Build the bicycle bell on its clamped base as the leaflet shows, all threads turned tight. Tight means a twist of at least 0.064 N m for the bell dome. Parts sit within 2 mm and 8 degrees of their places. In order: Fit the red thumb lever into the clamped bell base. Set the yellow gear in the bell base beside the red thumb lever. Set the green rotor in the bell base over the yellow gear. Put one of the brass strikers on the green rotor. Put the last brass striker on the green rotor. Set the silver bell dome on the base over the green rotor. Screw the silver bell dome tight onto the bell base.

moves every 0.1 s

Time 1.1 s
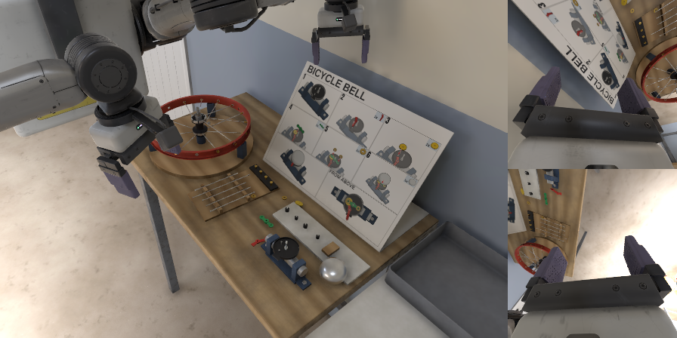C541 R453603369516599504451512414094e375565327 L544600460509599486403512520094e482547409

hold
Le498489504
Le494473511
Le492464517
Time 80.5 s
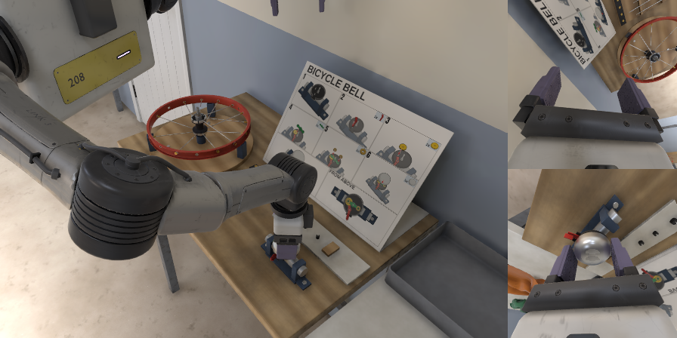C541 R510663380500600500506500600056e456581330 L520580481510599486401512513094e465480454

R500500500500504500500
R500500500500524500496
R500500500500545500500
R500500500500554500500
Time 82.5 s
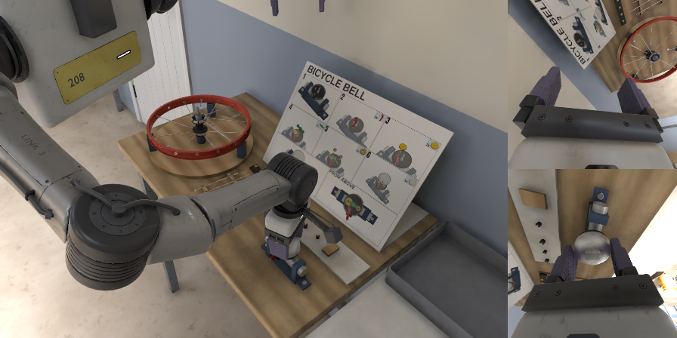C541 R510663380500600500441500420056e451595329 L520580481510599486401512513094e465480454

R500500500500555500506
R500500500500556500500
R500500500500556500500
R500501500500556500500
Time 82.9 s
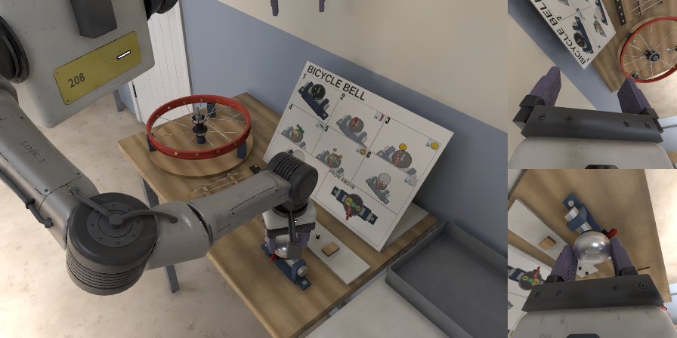C541 R510663380500600500401500490056e449599329 L520580481510599486401512513094e465480454

R500502500500552500500
R500503500500534500500
R500503500500513499506
hold
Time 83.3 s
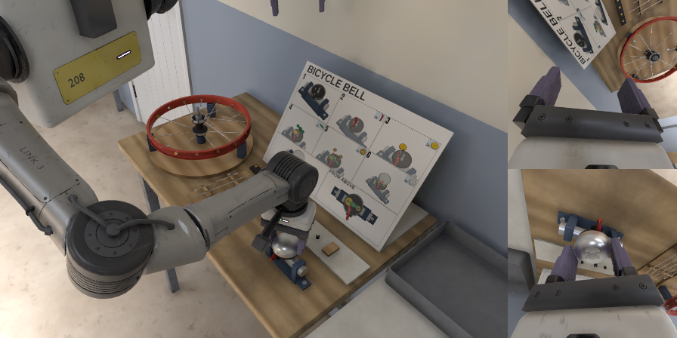C541 R510663380500600500408500539055e448602330 L520580481510599486401512513094e465480454

hold
R500500500
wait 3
R500500500500500500514
hold
hold
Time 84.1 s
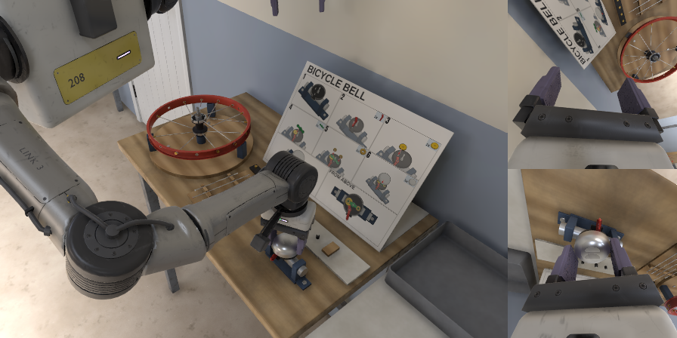C541 R510663380500600500408500539054e448602330 L520580481510599486401512513094e465480454

hold
hold
hold
hold
hold
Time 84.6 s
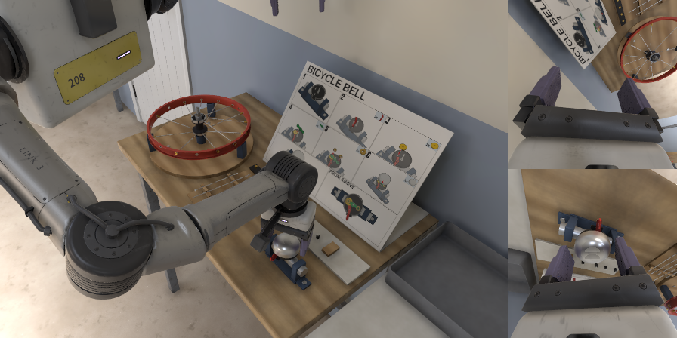C541 R510663380500600500408500539068e448602330 L520580481510599486401512513094e465480454

R500491500500500500512
R499480500
R496468500500500495500
R492463500500500489500
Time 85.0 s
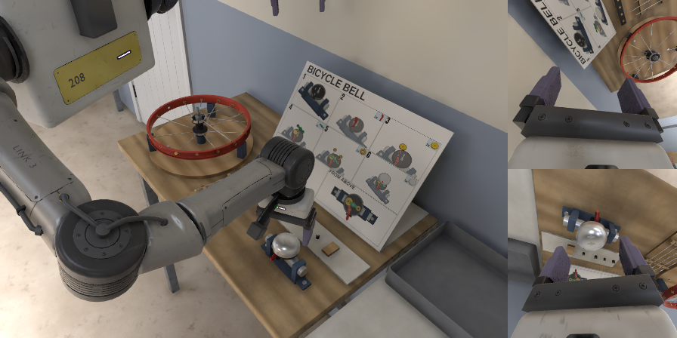C541 R509652380506600500408506539080e447599327 L521580481510599486401512513094e465480454

R486464500499500486500
R482468501499500485500
R479472501500500485500
R478476500500499486500e478505483
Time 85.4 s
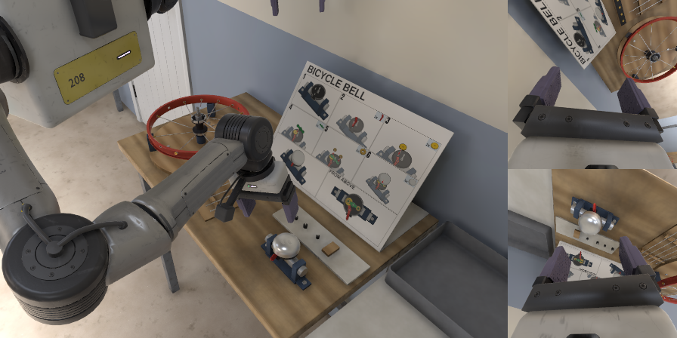C541 R501639381528596499412527539080e440595317 L521580481510599486401512513094e465480454

R479480500500499489500e478516490
R482485501500500493500e482520496
R490491501e490513499
R497498500500500499500
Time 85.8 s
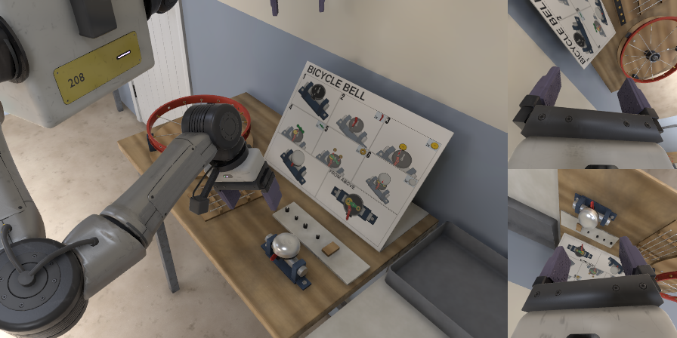C541 R495633381537593499414534539080e432601314 L520580481510599486401512513094e465480454

R501500500
hold
hold
hold
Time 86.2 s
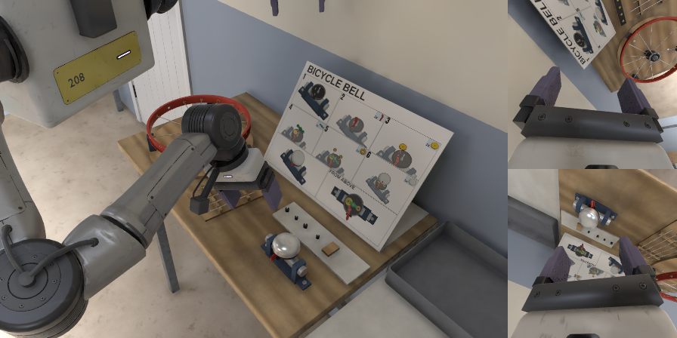C541 R495633381538593499415535539080e432601314 L520580481510599486401512513094e465480454

hold
hold
hold
hold
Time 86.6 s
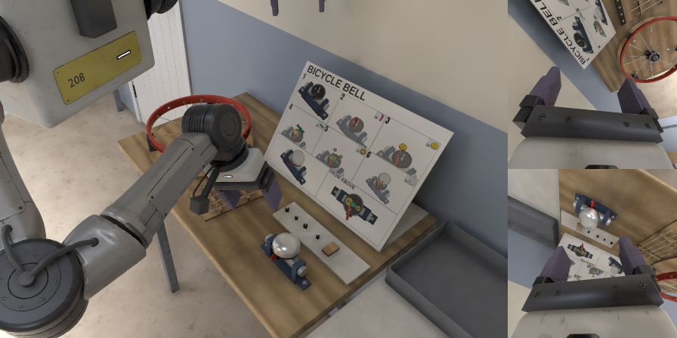C541 R495633381537593499415535539080e432601314 L520580481510599486401512513094e465480454

done
